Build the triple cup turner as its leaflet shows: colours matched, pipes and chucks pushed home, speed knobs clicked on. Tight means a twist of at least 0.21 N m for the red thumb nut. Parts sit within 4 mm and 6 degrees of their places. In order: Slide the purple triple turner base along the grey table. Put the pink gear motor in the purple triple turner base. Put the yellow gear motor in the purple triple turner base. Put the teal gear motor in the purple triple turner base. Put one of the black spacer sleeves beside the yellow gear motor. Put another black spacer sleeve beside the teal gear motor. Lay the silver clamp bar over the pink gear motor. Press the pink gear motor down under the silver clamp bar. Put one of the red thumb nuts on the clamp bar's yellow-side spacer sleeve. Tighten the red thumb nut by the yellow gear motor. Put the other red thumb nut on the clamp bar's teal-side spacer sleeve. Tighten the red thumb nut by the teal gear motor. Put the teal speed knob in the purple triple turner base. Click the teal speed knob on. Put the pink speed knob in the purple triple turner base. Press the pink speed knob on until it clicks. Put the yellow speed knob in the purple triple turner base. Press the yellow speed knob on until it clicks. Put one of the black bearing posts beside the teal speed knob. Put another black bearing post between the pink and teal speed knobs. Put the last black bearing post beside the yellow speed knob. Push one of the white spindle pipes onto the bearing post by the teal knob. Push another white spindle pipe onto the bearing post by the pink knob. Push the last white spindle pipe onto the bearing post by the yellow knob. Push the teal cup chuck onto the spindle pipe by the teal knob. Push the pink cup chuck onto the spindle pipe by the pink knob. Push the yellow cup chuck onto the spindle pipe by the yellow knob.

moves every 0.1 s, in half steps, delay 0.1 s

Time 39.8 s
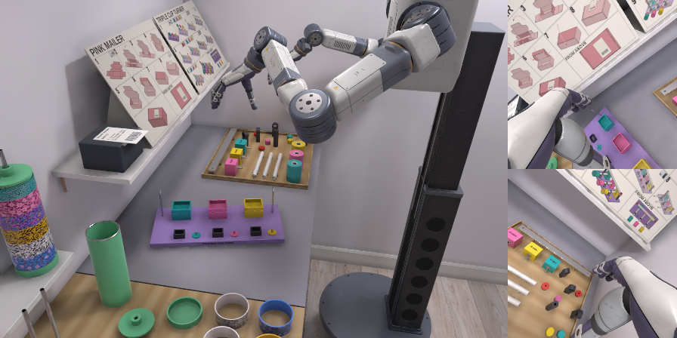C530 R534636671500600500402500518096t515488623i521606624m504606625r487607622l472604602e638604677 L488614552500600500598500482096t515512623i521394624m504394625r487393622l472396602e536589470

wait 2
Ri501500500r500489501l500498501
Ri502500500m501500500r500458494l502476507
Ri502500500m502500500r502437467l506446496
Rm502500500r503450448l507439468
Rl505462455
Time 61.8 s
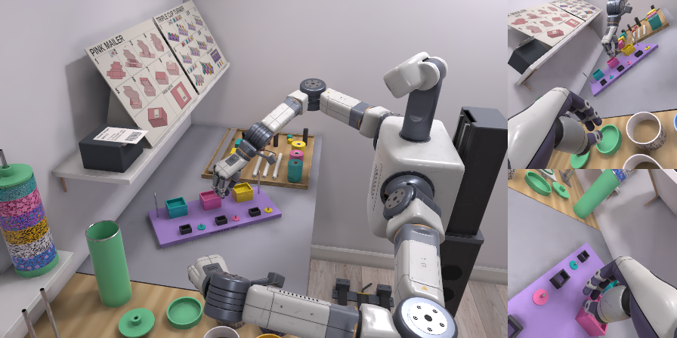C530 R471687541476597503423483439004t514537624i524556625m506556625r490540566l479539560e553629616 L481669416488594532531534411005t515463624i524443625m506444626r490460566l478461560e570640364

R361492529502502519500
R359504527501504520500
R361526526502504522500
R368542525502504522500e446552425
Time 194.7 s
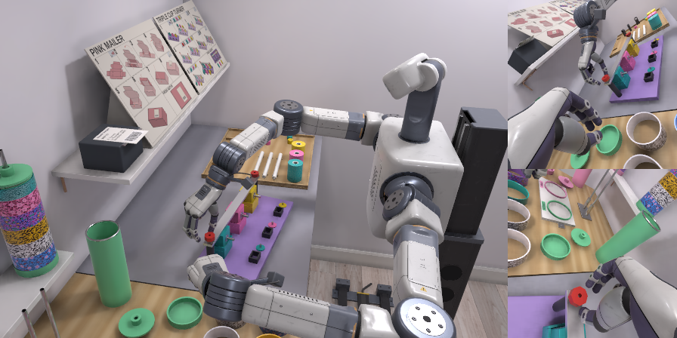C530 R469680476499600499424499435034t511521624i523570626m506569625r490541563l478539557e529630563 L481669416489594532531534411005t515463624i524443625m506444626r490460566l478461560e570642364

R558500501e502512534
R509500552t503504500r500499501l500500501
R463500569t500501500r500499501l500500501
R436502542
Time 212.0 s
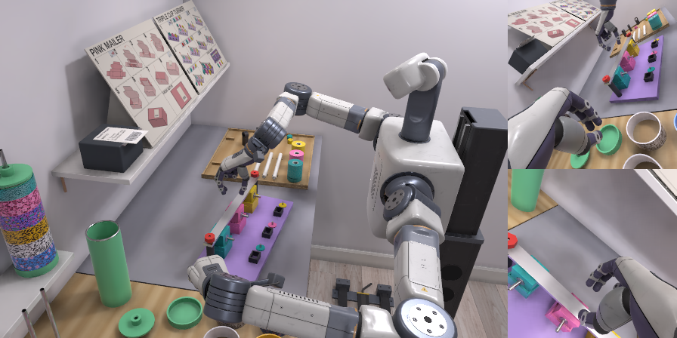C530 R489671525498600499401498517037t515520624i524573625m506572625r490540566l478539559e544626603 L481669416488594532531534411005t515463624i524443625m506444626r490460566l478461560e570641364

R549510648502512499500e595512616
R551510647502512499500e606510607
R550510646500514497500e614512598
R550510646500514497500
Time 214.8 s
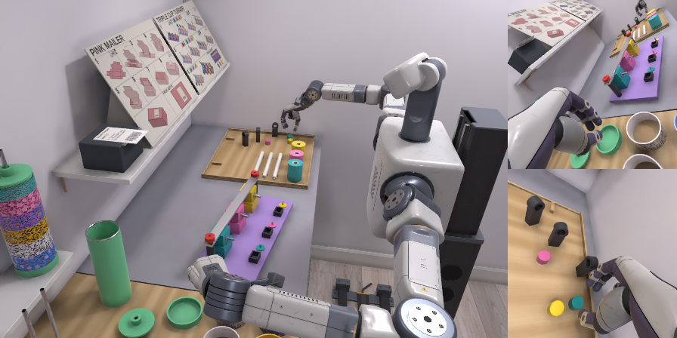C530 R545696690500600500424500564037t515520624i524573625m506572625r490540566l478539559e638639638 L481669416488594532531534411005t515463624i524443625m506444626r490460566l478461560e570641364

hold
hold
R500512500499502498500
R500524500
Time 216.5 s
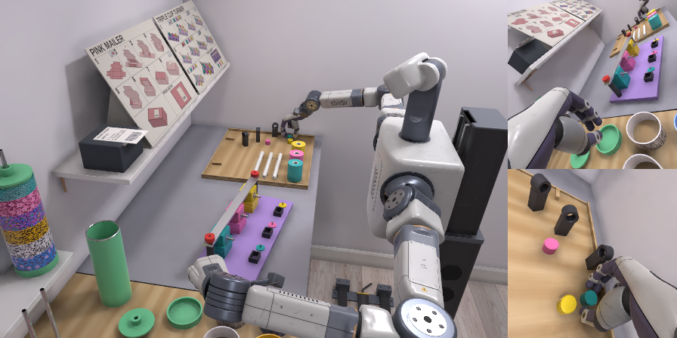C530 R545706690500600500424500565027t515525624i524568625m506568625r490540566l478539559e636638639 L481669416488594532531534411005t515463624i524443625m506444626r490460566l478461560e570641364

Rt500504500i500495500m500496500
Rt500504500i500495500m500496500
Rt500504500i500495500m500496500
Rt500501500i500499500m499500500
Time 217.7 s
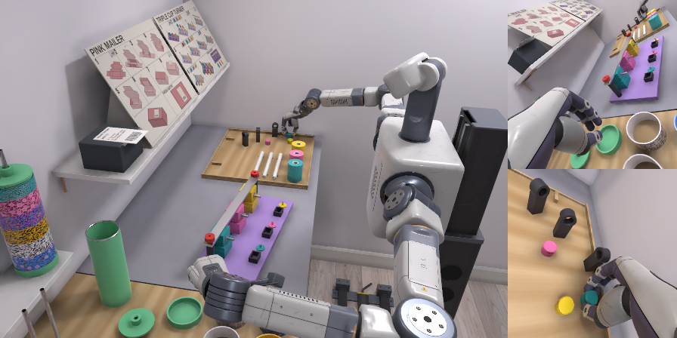C530 R545701690500600500424500565016t515531624i523561625m506563625r490540561l479540554e637638639 L481669416488594532531534411005t515463624i524443625m506444626r490460566l478461560e570641364

R485398463e509504495
R472412425502498499500e505504496
R459440386i498491497r500501498l500501498e500506497
R452464369500498500500
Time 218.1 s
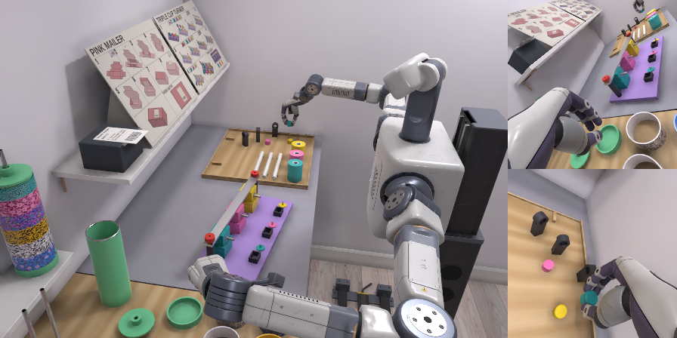C530 R542683681500600500424500565015t515531624i524560625m506563625r490541558l479540553e638639638 L481669416488594532531534411005t515463624i524443625m506444626r490460566l478461560e570641364

R449480358
R447484357499498498500t502520493r499501499l500501499
R446482355
R446482355499498498500
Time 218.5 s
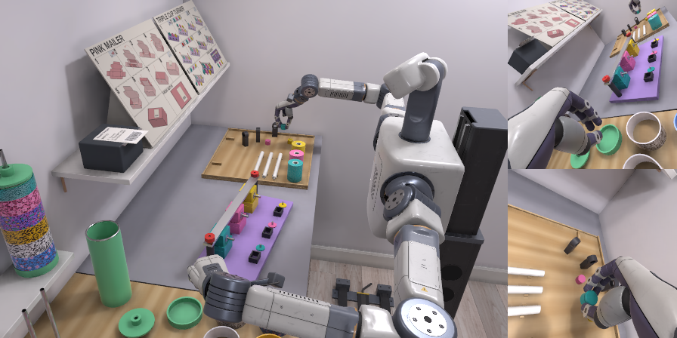C530 R532679655500600501423500564016t515531624i524561625m506563625r490542557l478541551e633638640 L481669416488594532531534411005t515463624i524443625m506444626r490460566l478461560e570641364

R449482356
R452482356498496501500
R455484356
R456484352e391482499
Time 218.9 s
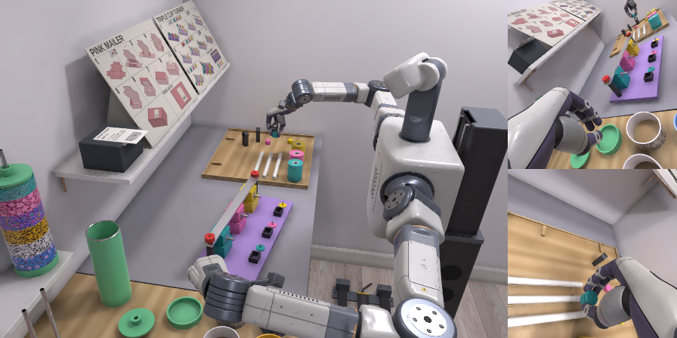C530 R523675628500600501422500563015t515531624i524561625m506563625r490542556l478542551e617636642 L481669416488594532531534411005t515463624i524443625m506444626r490460566l478461560e570641364

R461484351499498498500e377476492
R465484350e370472483
R469486349499498498500e362476471
R472486349500498500500e361474459
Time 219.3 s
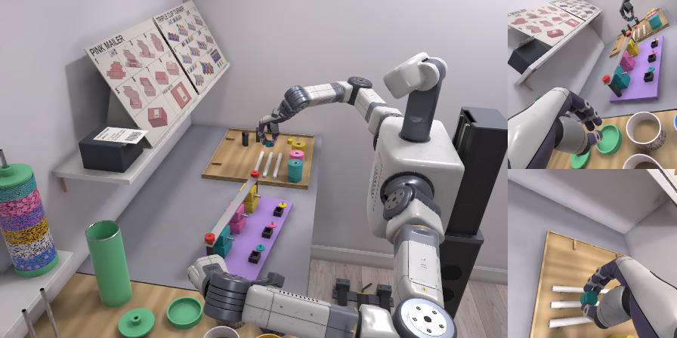C530 R515672600500600500422500562015t515531624i524561625m506563625r490542556l478542551e594632639 L481669416489594532531534411005t515463624i524443625m506444626r490460566l478461560e570641364

R475488347500496500500e358474446
R478488347e359474432
R483488346e362468414
R488490347499498498500e376446402
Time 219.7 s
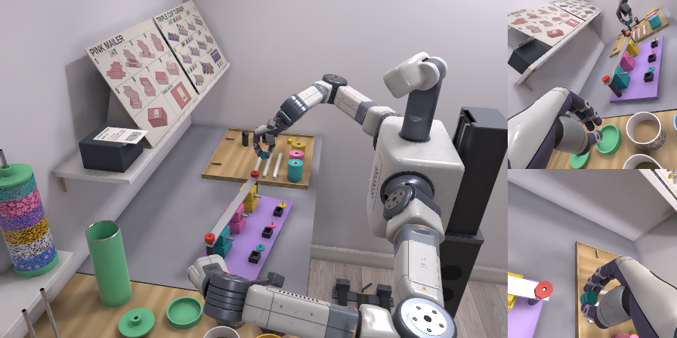C530 R511670571500600501421500561015t515531624i524561625m506563625r490542556l478542551e567627627 L481669416488594532531534411005t515463624i524443625m506444626r490460566l478461560e570641364

R493488346e393412386
R494488347e408402371
R498490346500498500500e423406362
R498492346e430432355
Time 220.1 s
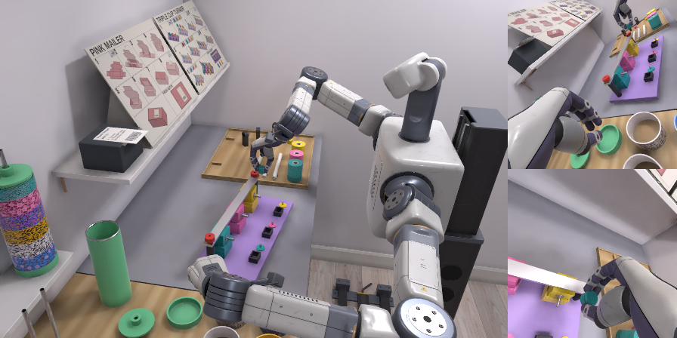C530 R509668542500600501420500560015t515531624i524561625m506563625r490542556l478542551e548611604 L481669416489594532531534411005t515463624i524443625m506444626r490460566l478461560e570641364

R498492346e438458355
R497494345498498501500t503520494r500501499e445482354
R498502346498496501500e453498355
R499522356e461520364
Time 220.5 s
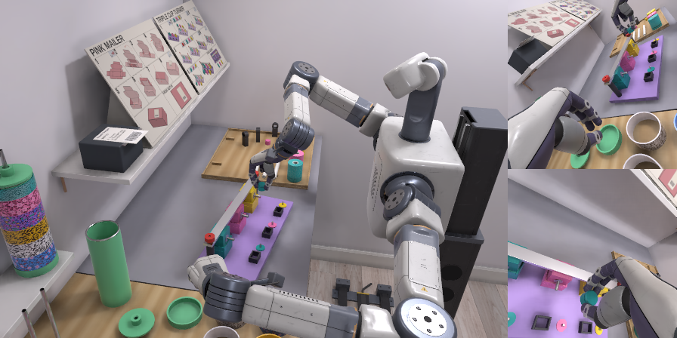C530 R509667513500600501420500559015t515531624i524561625m506563625r490543556l478542551e538605576 L481669416489594532531534411005t515463624i524443625m506444626r490460566l478461560e570641364

R500566389e462554394
R500608430e461600431
R499628470e466624471
R499620493e475632495
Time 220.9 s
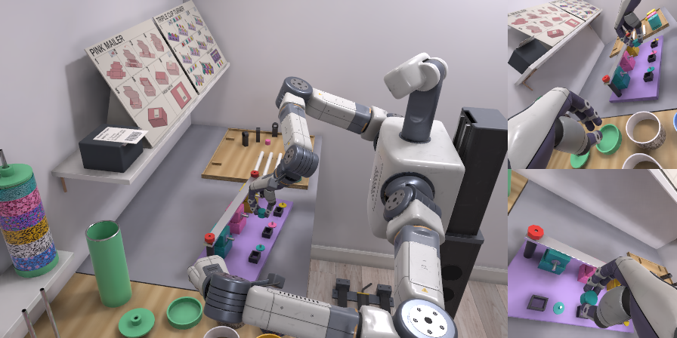C530 R509680494500600501419500558015t515531624i524561625m506563625r490543556l478542550e531620560 L481669416488594532531534411005t515463624i524443625m506444626r490460566l478461560e570641364

R500592500e486612501
R501562502e494576505
R500530500
hold
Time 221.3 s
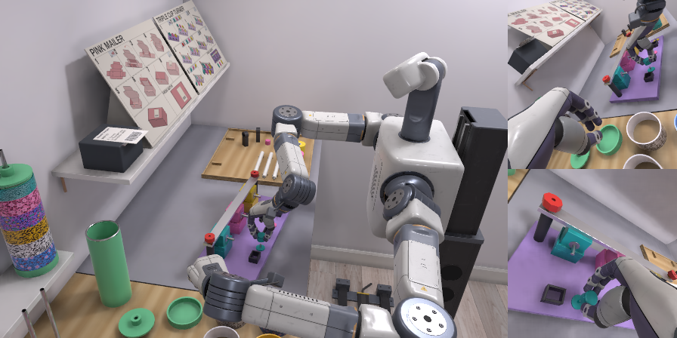C530 R509696494500600500419500558015t515531624i524561625m506563625r490543556l478542550e529636560 L481669416488594532531534411005t515463624i524443625m506444626r490460566l478461560e570641364

hold
hold
hold
R498504501
R497506503499500498500
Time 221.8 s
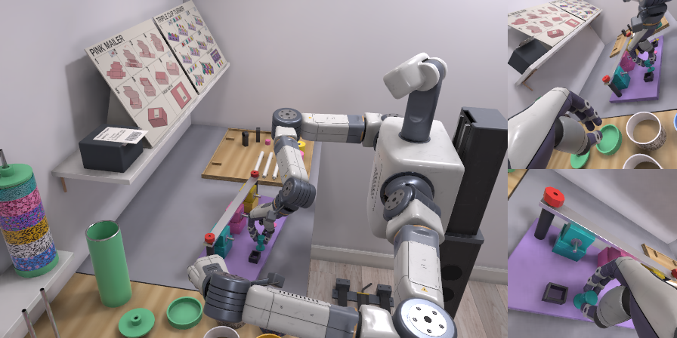C530 R509697494500600500419500558015t515531624i524561625m506563625r490543556l478542550e529636561 L481669416488594532531534411005t515463624i524443625m506444626r490460566l478461560e570641364

R497512503
R498514501e501524504
R500520500e500534497
R502522499e501536502 Le499496498
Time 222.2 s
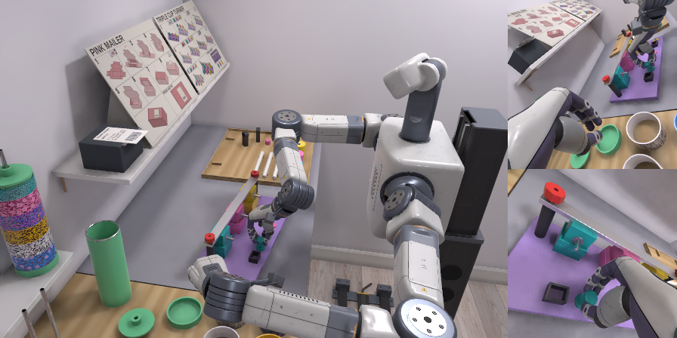C530 R508700494501600500419501558015t515531624i524561625m506563625r490543556l478542550e529640561 L481669416488594532531534411005t515463624i524443625m506444626r490460566l478461560e570642364

R500516500e501524502
hold
R500502500
hold
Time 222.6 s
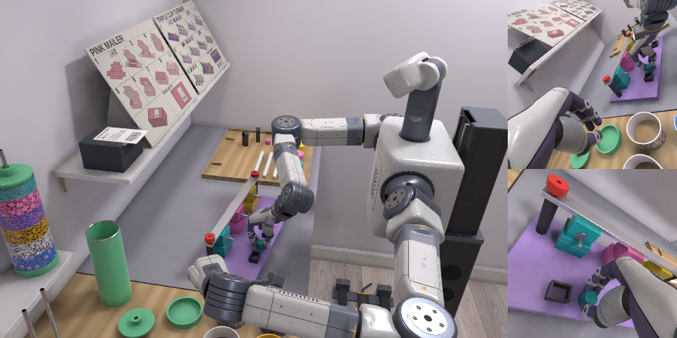C530 R508702494500600500419501558015t515531624i524561625m506563625r490543556l478542550e529643561 L481669416488594532531534411005t515463624i524443625m506444626r490460566l478461560e570641364

hold
Rt501510497i499495498m500495498
Rt500499500i500500501m500499500
Rt500498500i500502500m500502500
Rt500496500i500504500m500504500
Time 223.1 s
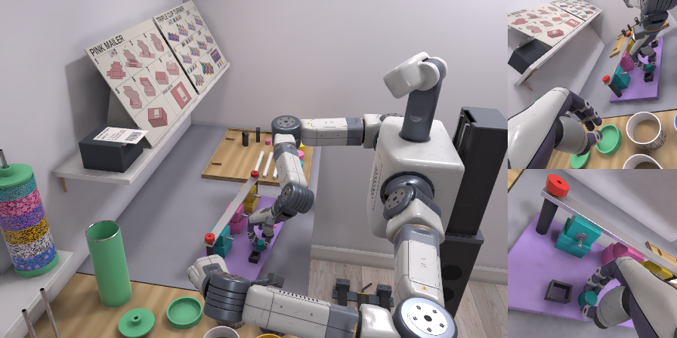C530 R508702494500600500419501558019t515529625i524562626m506563625r490543556l478542550e529643561 L481669416488594532531534411005t515463624i524443625m506444626r490460566l478461560e570641364

Rt500491500i500511500m500511500r500499502l500499501
Ri500511500r501497503l501498505
Rt500495500i500507500m500505500r500498506l500499504
Rr500499504l501498504
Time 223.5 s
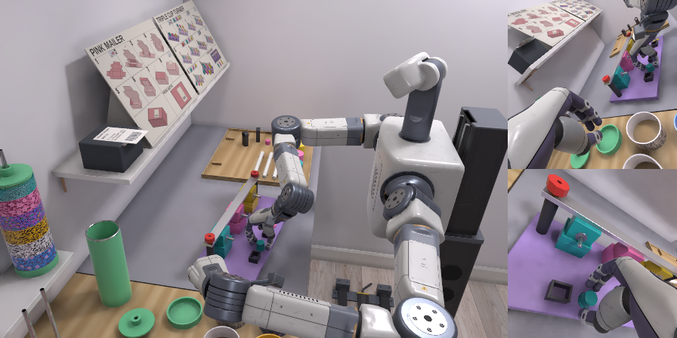C530 R508702494500600500419501558038t515521625i524573626m506574625r490540559l478540554e529643561 L481669416488594532531534411005t515463624i524443625m506444626r490460566l478461560e570641364

Rl500499504
Rr500500502l501499504
Rr500500502l500501503
Rr500500502l501500502
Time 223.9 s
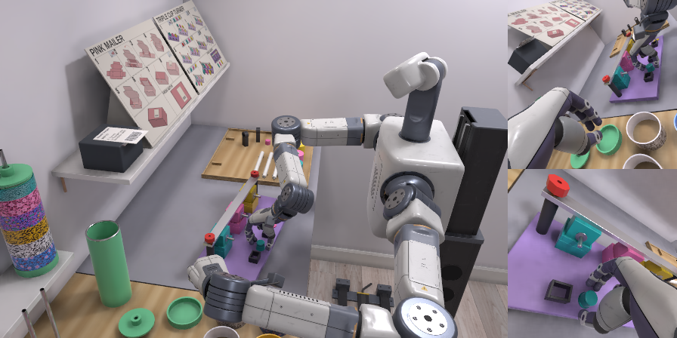C530 R508702494500600500419501558038t515520625i524573626m506573625r490540563l478539558e529643561 L481669416488594532531534411005t515463624i524443625m506444626r490460566l478461560e570641364

R500492500r500500502
R501480502r500500502
R498472504r500500502
R492470509
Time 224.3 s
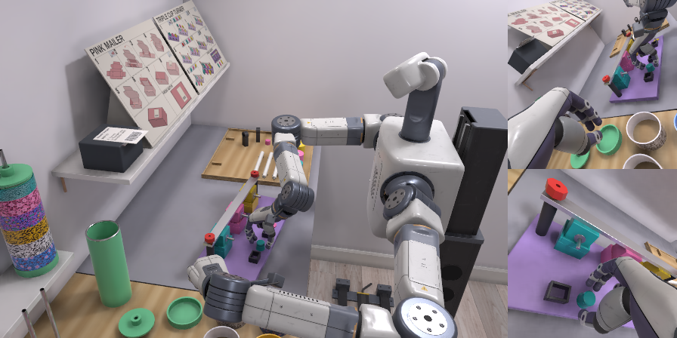C530 R508699494501600500419501558038t515520625i524573626m506573625r490540565l479539560e529641562 L481669416488594532531534411005t515463624i524443625m506444626r490460566l478461560e570641364

R481476515
R471488521e501478520
R471502521e500480518
R480508514e502486512
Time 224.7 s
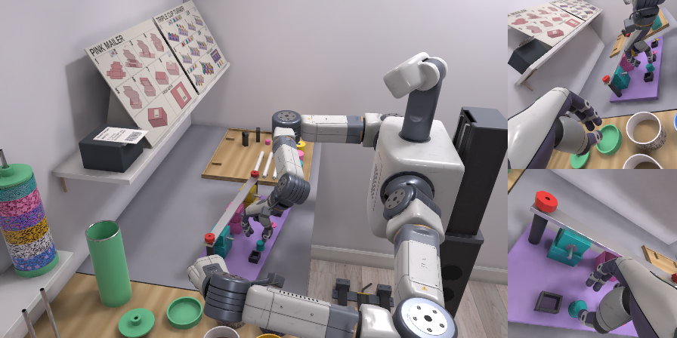C530 R504696498500600500419501558038t515520625i524573626m506573625r490540566l479539560e529638565 L481669416488594532531534411005t515463624i524443625m506444626r490460566l478461560e570641364

R494514502
R500518500
R500522500
R501528502
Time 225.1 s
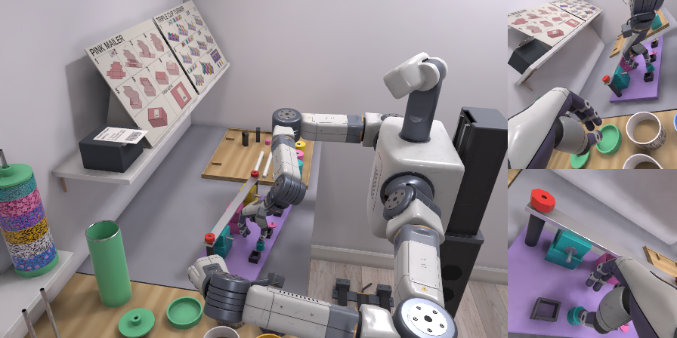C530 R503698498500600499419501558038t515520625i524573626m506573625r490540566l479539560e529638565 L481669416488594532531534411005t515463624i524443625m506444626r490460566l478461560e570641364

R500534503t500501500
R500540503
R498544501
hold
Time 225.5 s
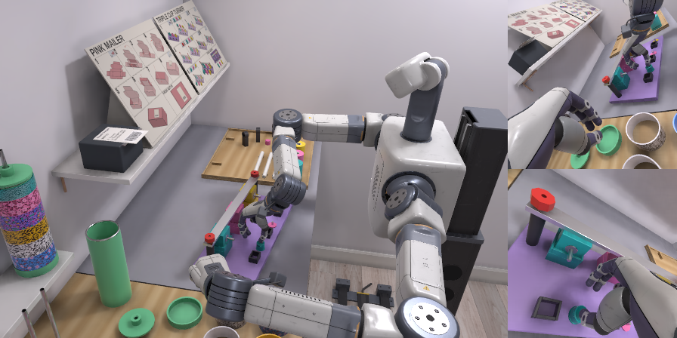C530 R503698497501600497419502558036t514522623i524573626m506573625r490540566l479539560e529639566 L482669416488594532531534411005t515463624i524443625m506444626r490460566l478461560e570641364

R498534504
R498518504t502498502e498490491
R498504504507500502500e499476493
R498490501e499472493
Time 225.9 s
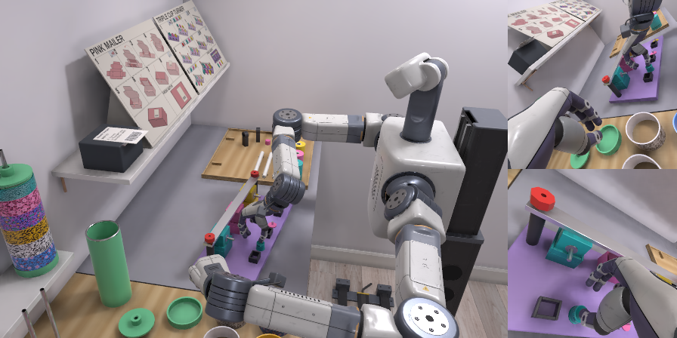C530 R503698498502600498419503558037t515521624i524573626m506573625r490540566l479539560e529637566 L481669416488594532531534411005t515463624i524443625m506444626r490460566l478461560e570641364

R512484493e499496486
R533484478
R540498473
R526514481t500501499
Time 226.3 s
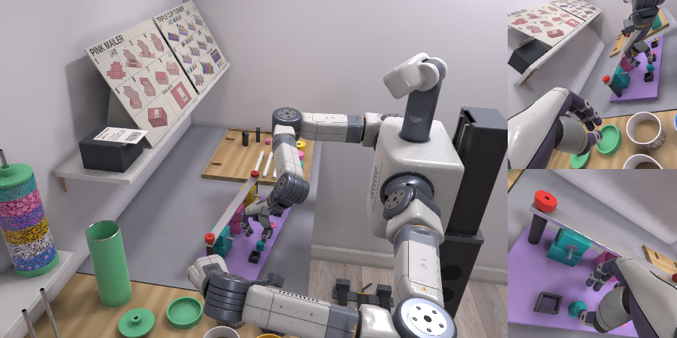C530 R508696495500600499419501558038t516520625i524573626m506573625r490540566l479539560e529637563 L481669416488594532531534411005t515463624i524443625m506444626r490460566l478461560e570641364

R508526494
R500530500e501528494
R498524501t499500500e501530502
R500514500
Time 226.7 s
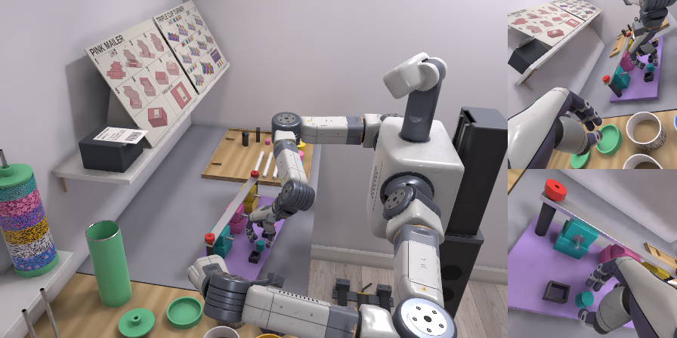C530 R509701494500600500419500558037t515521624i524573626m506573625r490540566l479539560e529641562 L481669416489594532531534411005t515463624i524443625m506444626r490460566l478461560e570641364

R500506500
hold
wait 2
R500502500t500505500i500494500m500495500
hold
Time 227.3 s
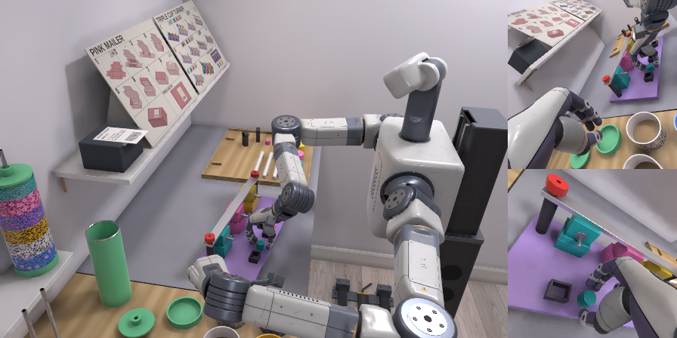C530 R509702494500600500419500558037t515521624i524573626m506573625r490540566l479539560e529642562 L481669416488594532531534411005t515463624i524443625m506444626r490460566l478461560e570641364

Ri500494500m500495500
R499498498t500504500i500494500m500495500
Rt500504500i500494500m500495500
Rt500504500i500494500m500495500
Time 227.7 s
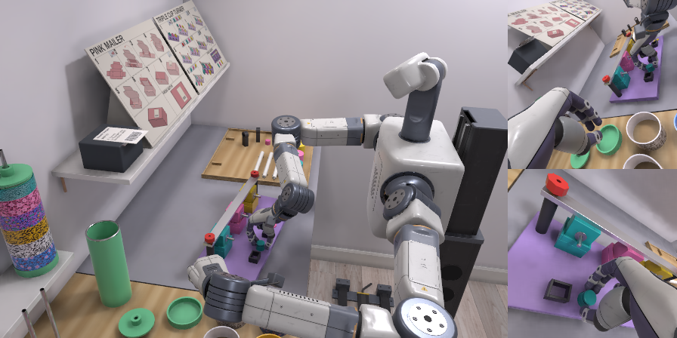C530 R508702494500600500419500558023t515527624i524565626m506566625r490540566l479539560e529642561 L481669416488594532531534411005t515463624i524443625m506444626r490460566l478461560e570641364

Rt500504500i500494500m500495500
Rt500501499i499498499m500499499
Rt501507498i499496498m500497498r500500499l500501499
Rt501513496i498494497m500495497r500500497l500500497
Rt501514496i499492497m499494497l501500497
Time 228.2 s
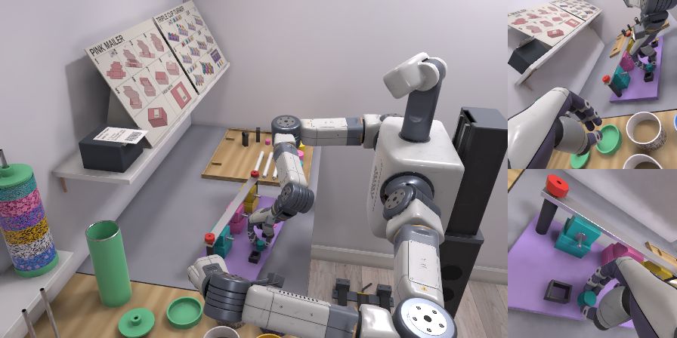C530 R508702494500600500419500558017t515530624i524561625m507563625r490540565l479539558e529643561 L481669416488594532531534411005t515463624i524443625m506444626r490460566l478461560e570641364

R501498502t500506498i499496499m500497499r500500499l501500500
Rt500499500i500500501m500500501r500500502l500500502
Rt500496500i500503500m500503500
Rt500495500i500504500m500505500
Rt500491500i500511499m500509499r500500501
